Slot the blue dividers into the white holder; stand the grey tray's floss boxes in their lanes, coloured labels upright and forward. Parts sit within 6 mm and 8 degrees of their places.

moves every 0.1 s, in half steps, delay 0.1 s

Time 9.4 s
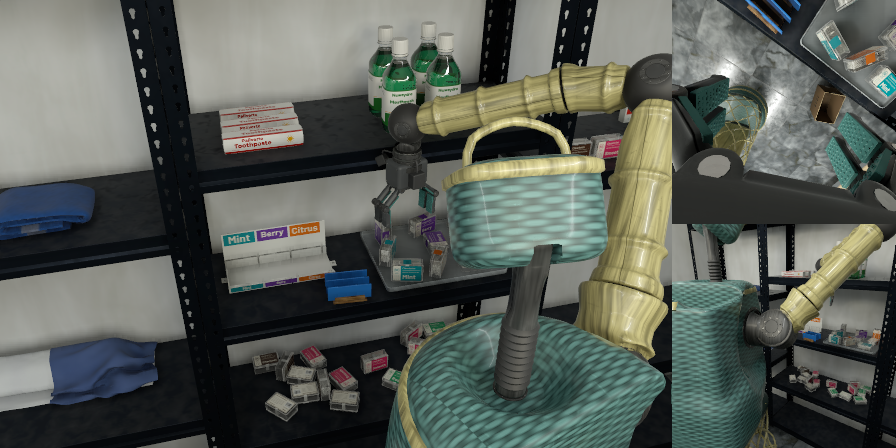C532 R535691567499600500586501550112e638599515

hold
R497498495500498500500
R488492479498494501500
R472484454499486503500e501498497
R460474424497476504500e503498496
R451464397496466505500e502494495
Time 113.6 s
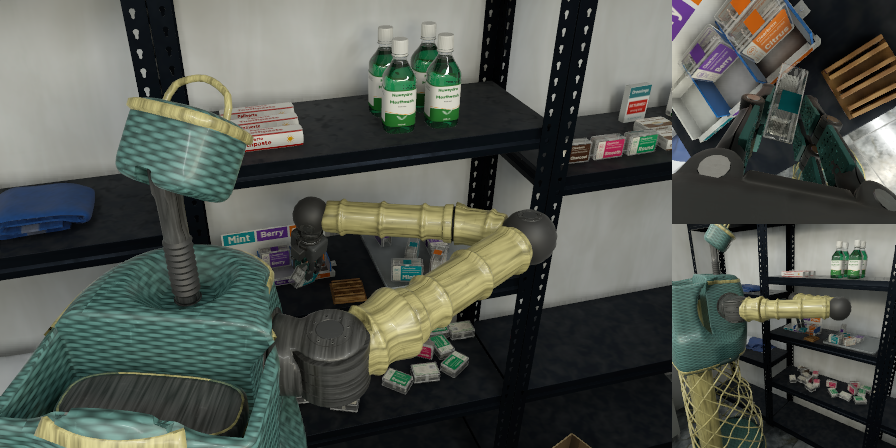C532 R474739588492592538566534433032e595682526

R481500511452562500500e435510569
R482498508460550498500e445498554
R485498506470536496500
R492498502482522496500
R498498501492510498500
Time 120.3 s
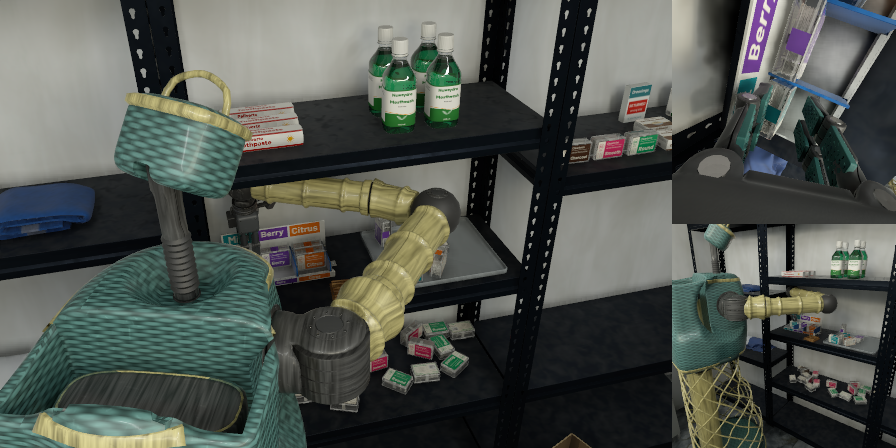C532 R437737613494596526529527408038e552687561

R619498500492476498500e593514441
R622502500491476496503
R619500500493476495500e580496439
R620506497493476495503e577504436
R622504500493476495500e569506436
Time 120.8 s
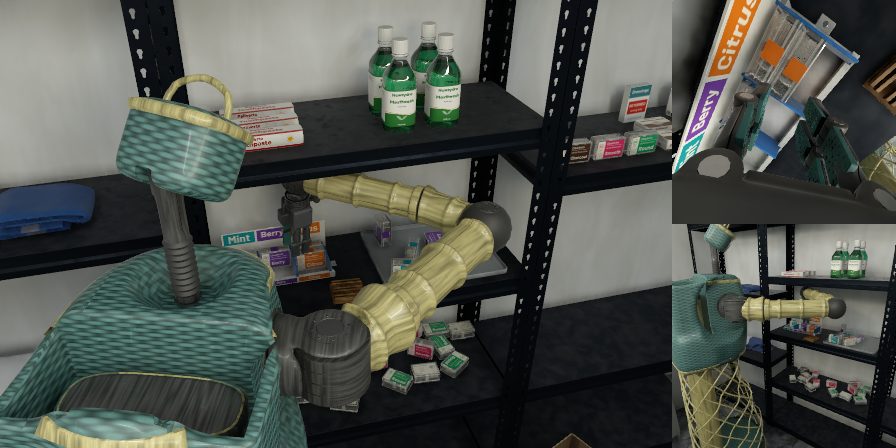C532 R470738612491598517550519416042e577687545

R623502502494474494503e563498437
R621504499494474494500e557496438
R619504500494476494500e554498437
R620502501494476494500e546500442
R622504500494474494500e540502445
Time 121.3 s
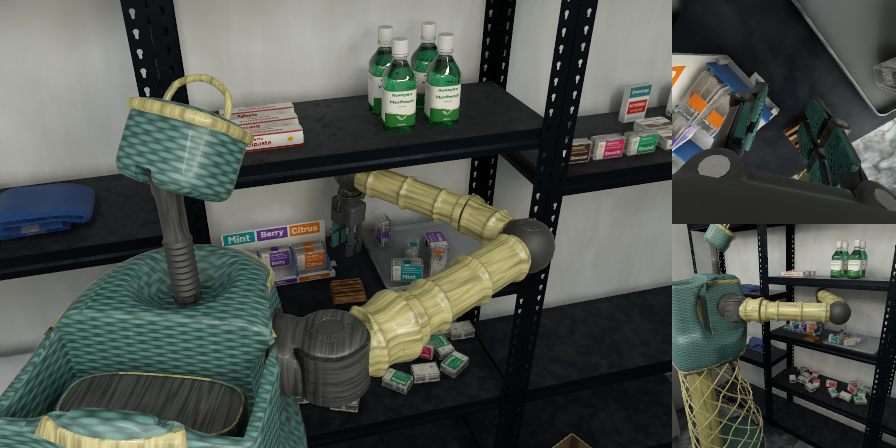C532 R504739613493599510570513430046e595687526

R622504500494474494500e541494442
R622504500496474493503e533494449
R620502501496474493500e530500451
R619502500496476493500e527496455
R617504501495476491500e521494460
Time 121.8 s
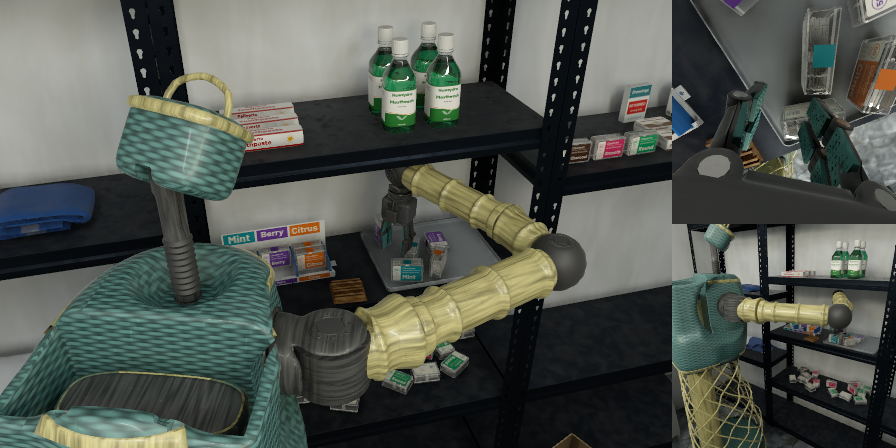C532 R539740613496600504586506449049e605687511

R606502500494478494500e516500471
R588500501495480496500e513502474
R564502500497484495500
R541500500
R521498500501496497500
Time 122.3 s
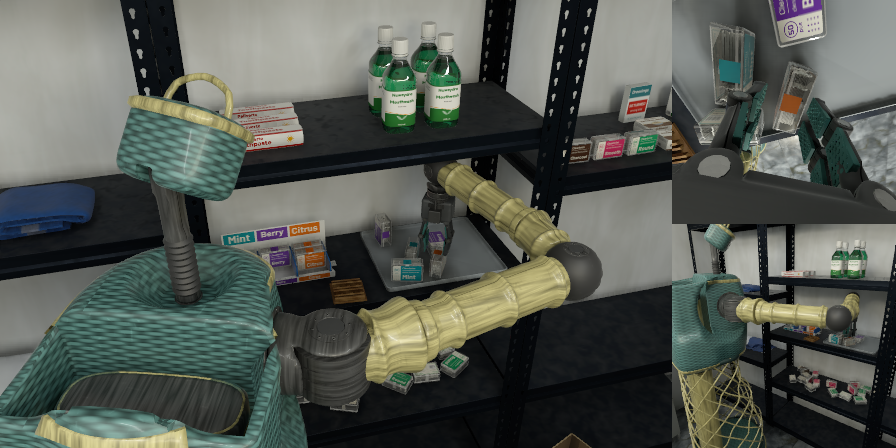C532 R564741612500600500594500465049e610686502

hold
hold
hold
hold
R497510502
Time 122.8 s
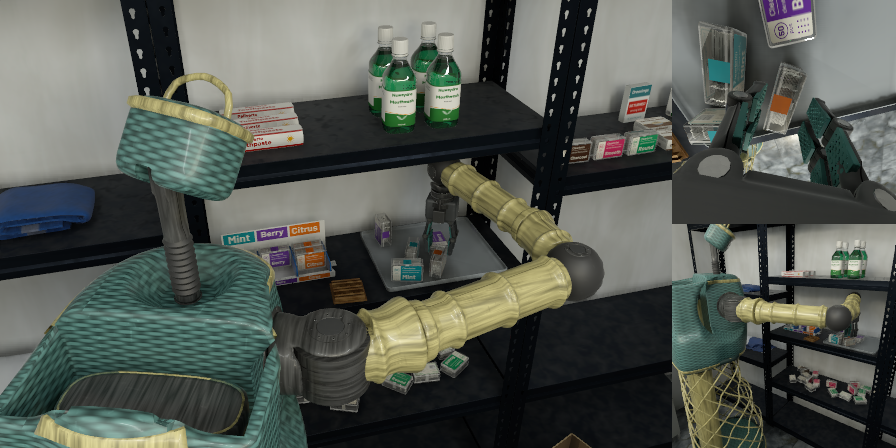C532 R565741612500600500594500466049e611686501

R496522505498500501500
R497526504
R498522501
R499512498
hold
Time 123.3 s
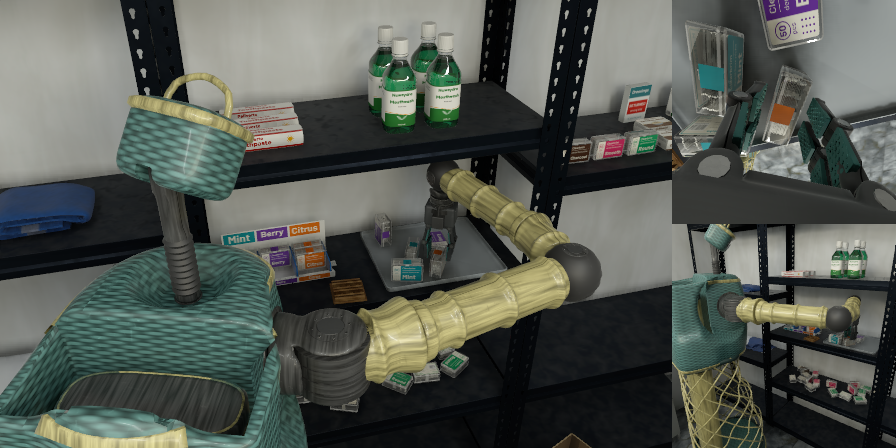C532 R565746613500600499594500466049e610687502

hold
R498500501500500500479
hold
hold
hold
hold
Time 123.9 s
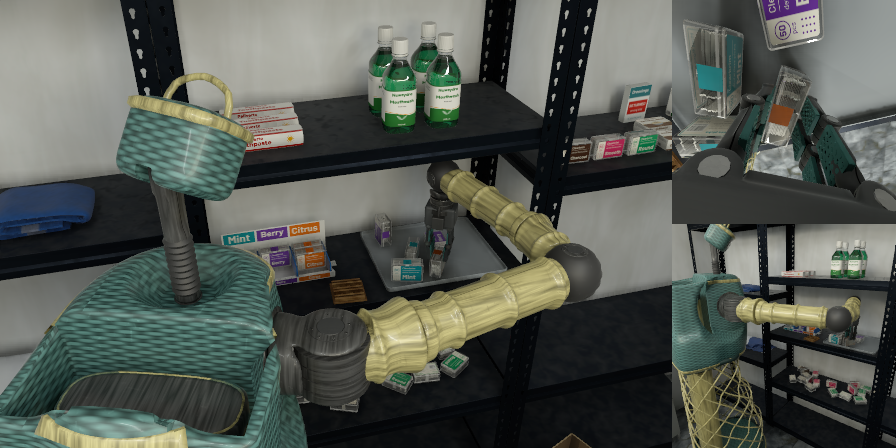C532 R565747613500600499594500466031e610687502

hold
R499488498
R499476498503500501500
R501464502508492509500e507502480
R502460503516482521500
R500464509527474531500
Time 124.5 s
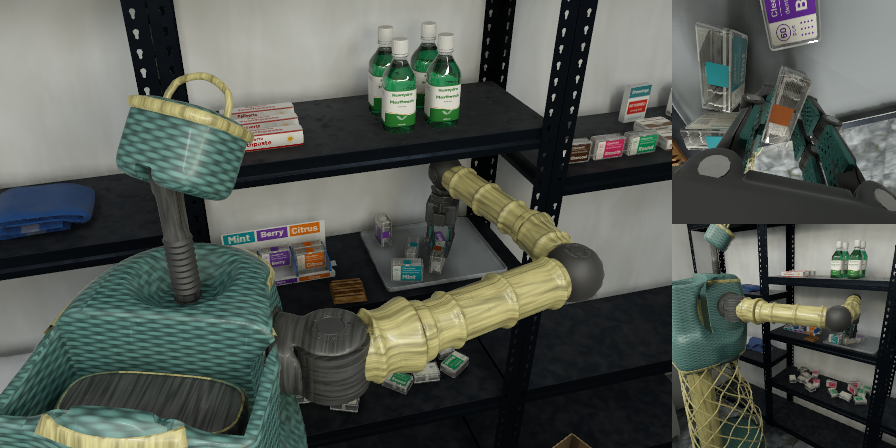C532 R565742613497600502595503469032e611687500

R491466517534468536500
R471462514539458537500
R450456505545448535500e517522449
R425456489546440525500
R405464478547436510500
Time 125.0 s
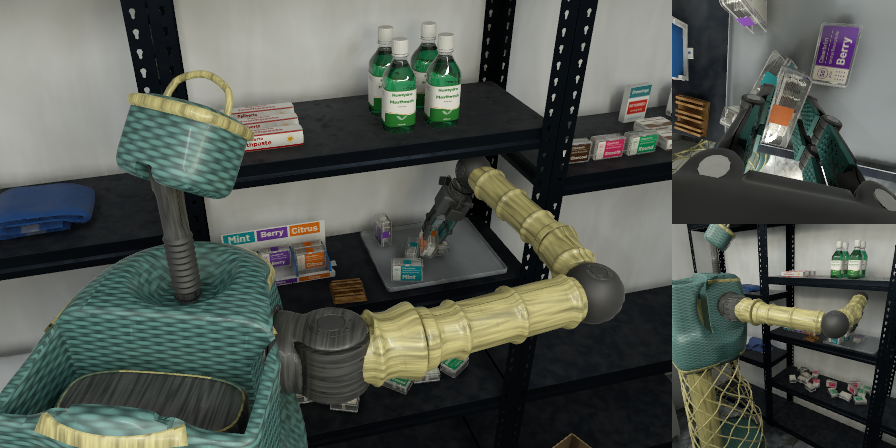C532 R560732616462589526592537510032e616690487

R393476477547436494500
R389488478547436482500e499512503
R388498480545440474500e493514520
R391504481541444468500e490506531
R389508482541446463500e483502544
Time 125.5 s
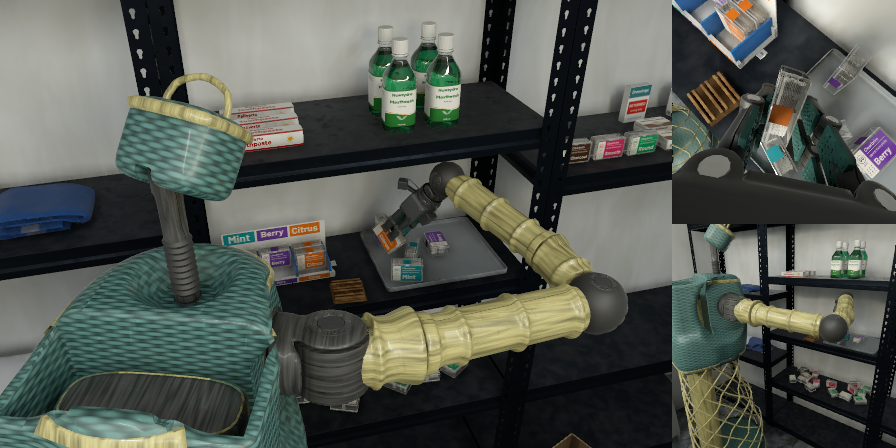C532 R532726611451580535568511572032e617693485

R386512486539450460500e477504557
R386512489533452456500e471500571
R387514490526454453500e462492588
R386518493521458452500e445490607
R392516496514464451500e432486616
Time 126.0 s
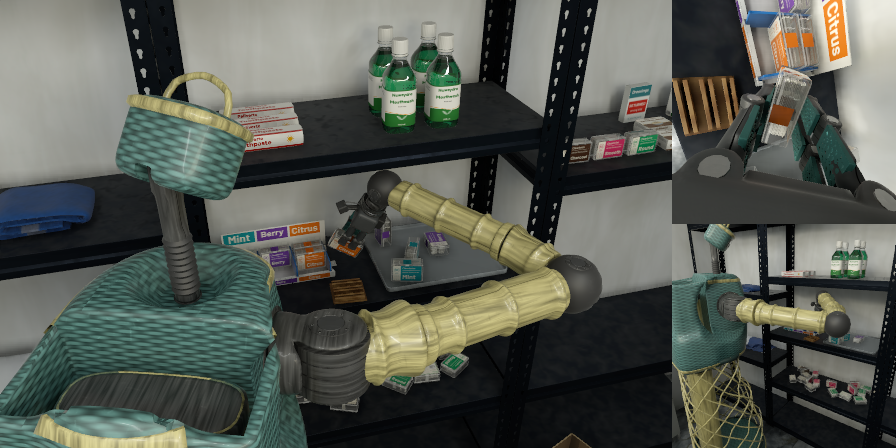C532 R501730607466584542520463591032e609693503

R409514498504470454500e426476613
R430512498499478462500e435476592
R456506499497486474500
R477504499496492484500
hold
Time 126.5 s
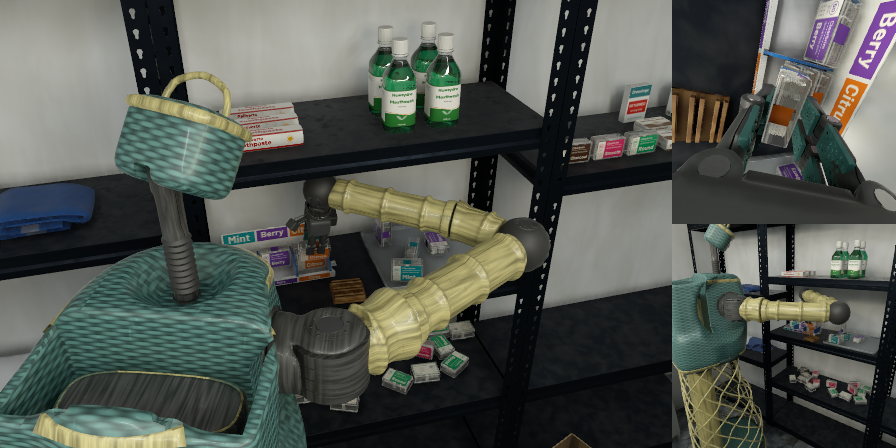C532 R479734607489591539481459589032e592687529

R497500499499500498500
hold
hold
R499502498497500499500
R498506497494500501500
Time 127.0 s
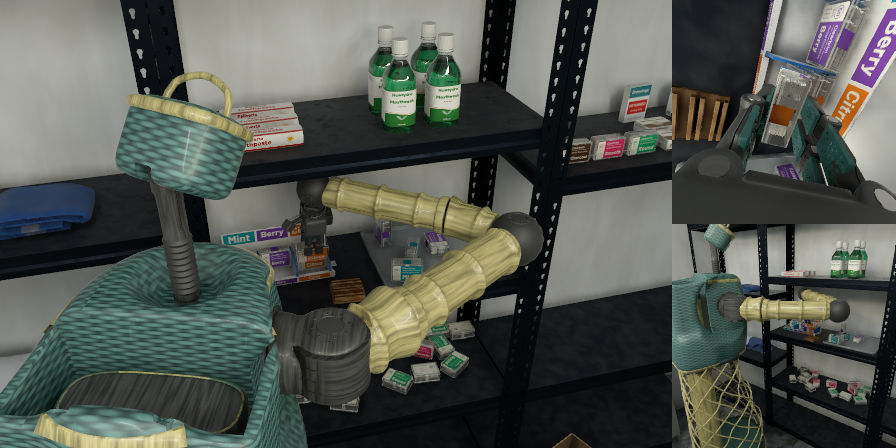C532 R478734607492592538479461590032e590686532

R499512498493498499500
R499516503493498499500
R498522505492500498500
R498526505492502498500e490516510
R498526505492500498500
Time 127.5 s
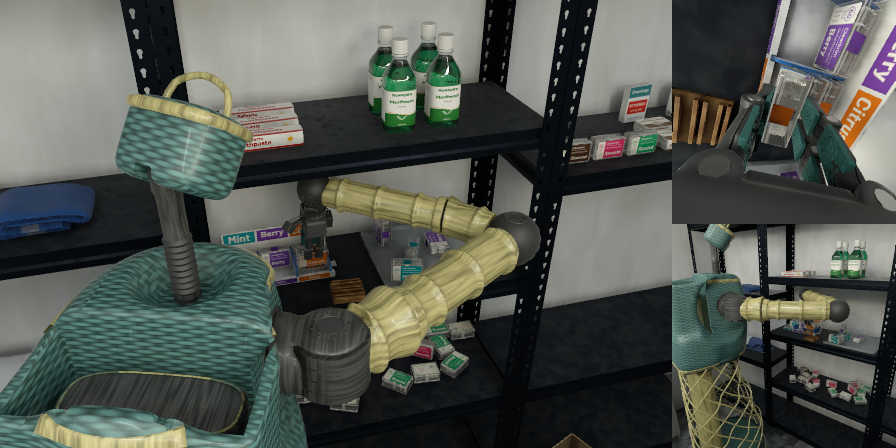C532 R478738607492595531478467592032e589687533

R497526504495500498500
R497524502
R498518501500500500500
R500516500
R500514500
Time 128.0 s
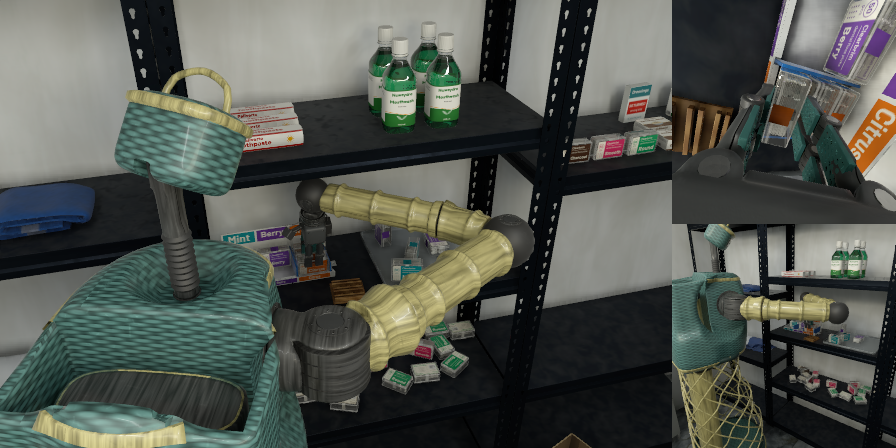C532 R477745608493596527478472593032e587690535

R499508498
hold
hold
R500506500498500501510
R500506500498500501506
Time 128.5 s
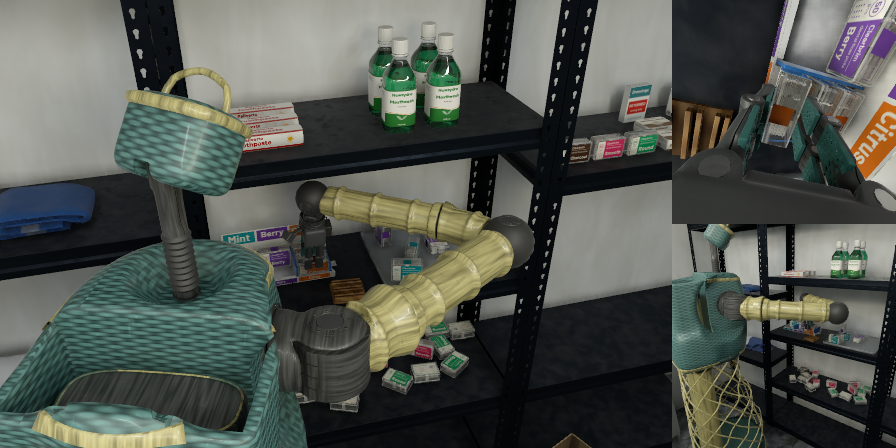C532 R477746608493596528478471593032e587690535

hold
hold
R498496501
R497490506
R495482512
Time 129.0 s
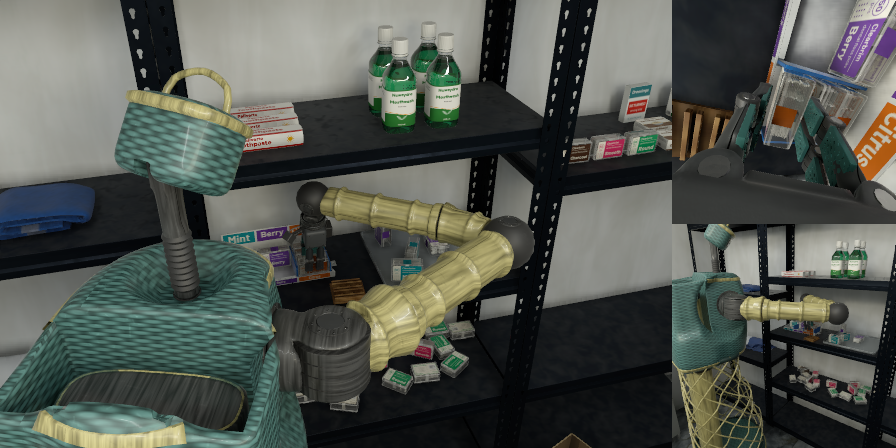C532 R477747608493596527478472593038e587691535

R496474514
R500468512500498500500
R522466511496490497500e508484493
R550468511495480496500e521488477
R581482517493466492500e536494462
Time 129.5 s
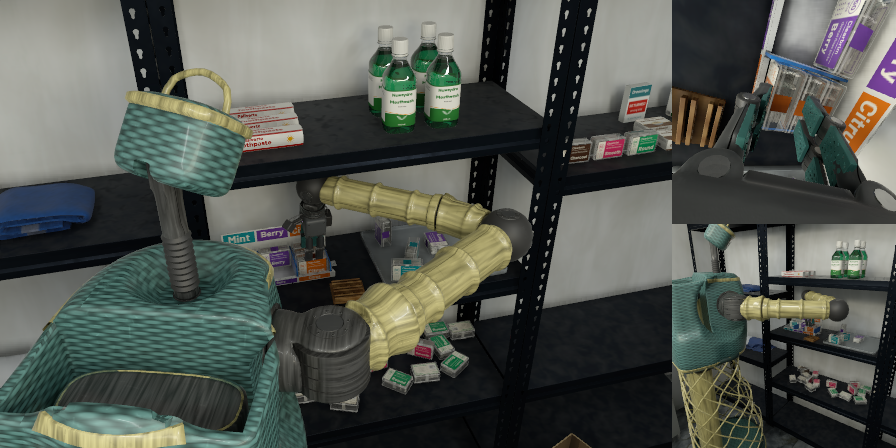C532 R479740611493596526474473593038e587686536

R603494520491454492507e541492454
R615508520490448490500e541496451
R619506525490446490507e534492458
R621504524489446488500e528498464
R620506522490446487500e521496472
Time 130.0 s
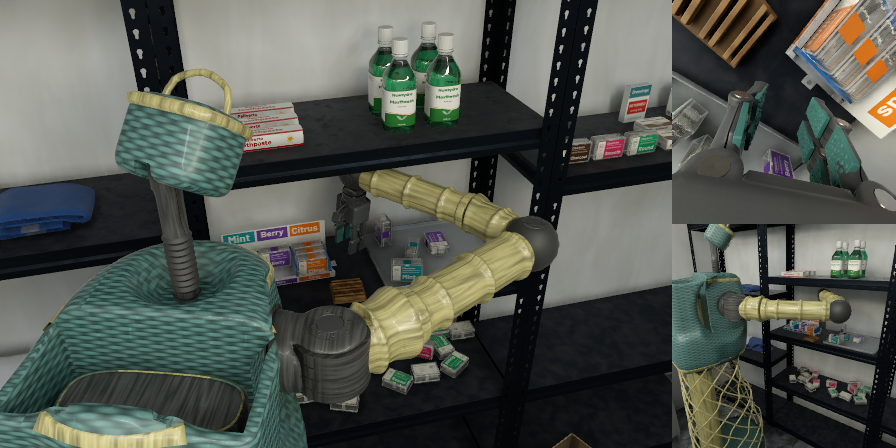C532 R507738617492599515436484575048e597685524

R617506521490444487500e517496477
R613504521490446490500e512496484
R598504518491454492500e508498489
R580504515493462492500
R554502511496474493500
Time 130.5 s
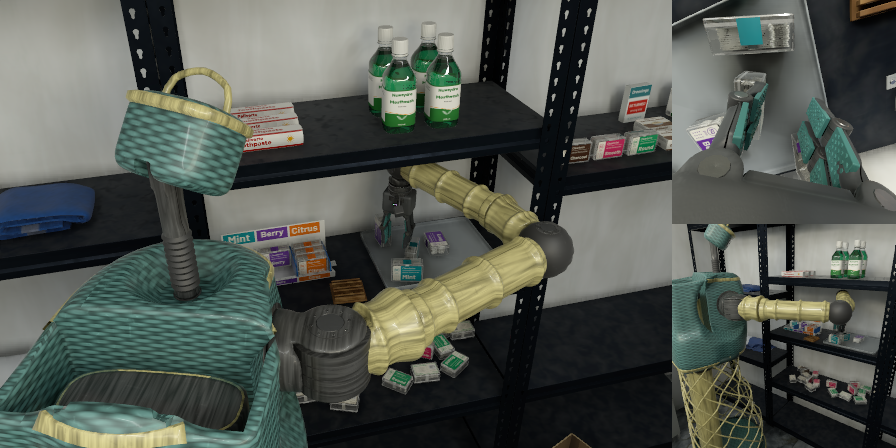C532 R539740622497600502407496536048e601684518

R531500506497484495500
R511500503
hold
hold
hold
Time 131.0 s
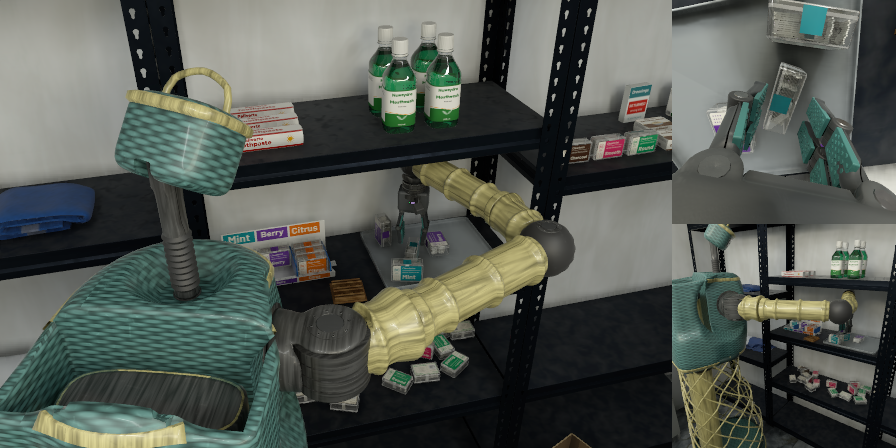C532 R548740624500600499403500523048e601683517

R501510497e503516496
R502524495502502499500
R502530495
R499524498
R497516499
